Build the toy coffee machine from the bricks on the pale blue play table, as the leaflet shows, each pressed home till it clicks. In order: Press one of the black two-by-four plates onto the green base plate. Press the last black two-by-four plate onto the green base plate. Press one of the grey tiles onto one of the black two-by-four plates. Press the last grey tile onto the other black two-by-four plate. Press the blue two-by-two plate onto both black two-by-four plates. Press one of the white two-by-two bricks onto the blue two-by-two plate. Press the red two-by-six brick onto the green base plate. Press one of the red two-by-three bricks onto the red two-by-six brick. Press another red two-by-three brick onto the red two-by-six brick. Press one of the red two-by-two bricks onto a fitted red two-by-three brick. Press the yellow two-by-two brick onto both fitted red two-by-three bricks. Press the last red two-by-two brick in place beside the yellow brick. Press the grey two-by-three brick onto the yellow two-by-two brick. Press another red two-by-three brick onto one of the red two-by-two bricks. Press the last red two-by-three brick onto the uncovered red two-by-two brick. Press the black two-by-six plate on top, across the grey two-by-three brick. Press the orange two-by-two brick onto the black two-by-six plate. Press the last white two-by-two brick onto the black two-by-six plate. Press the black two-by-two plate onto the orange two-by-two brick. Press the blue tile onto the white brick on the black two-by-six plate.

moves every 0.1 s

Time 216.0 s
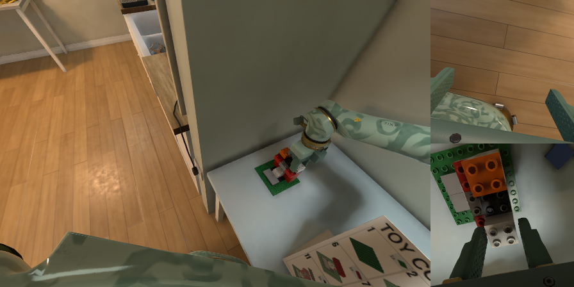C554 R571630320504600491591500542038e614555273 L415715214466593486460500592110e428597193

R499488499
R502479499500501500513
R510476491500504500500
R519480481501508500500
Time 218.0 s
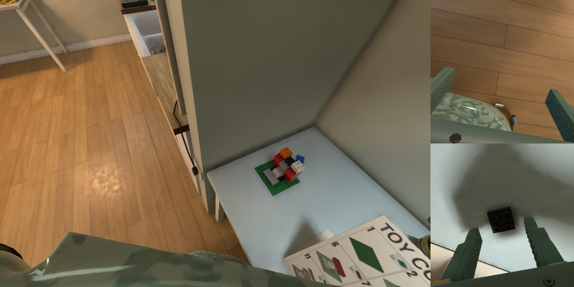C554 R624649256500600500591500458051e636539209 L414715214466593486460500592110e428597193

R500513500500500500500
hold
hold
hold
R498504499
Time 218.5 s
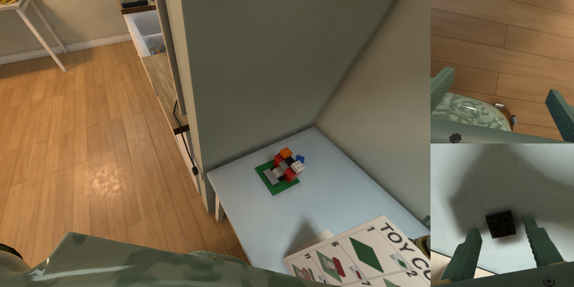C554 R624651256500600500591500458051e636541211 L415715214466593486460500592110e428597193

R497507499
R498508499
R500506500
R500504500
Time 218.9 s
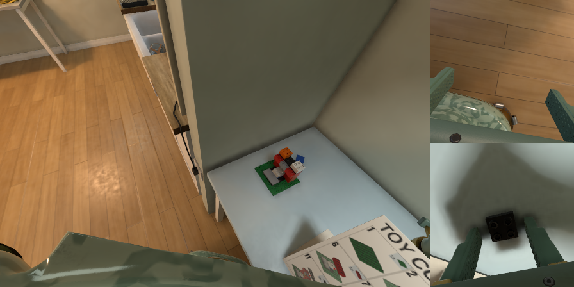C554 R623654256500600500591500458051e636543212 L415715214466593486460500592110e428597193

hold
hold
R500499500500500500492
hold
